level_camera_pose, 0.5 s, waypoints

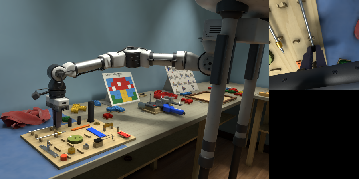R -307 363 904, 1 100 0, -73 1 68, 10. Base. Camera 397, 1 20 98, 100 -7 0
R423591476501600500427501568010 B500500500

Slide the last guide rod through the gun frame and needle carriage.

R425571478500600500427501568000
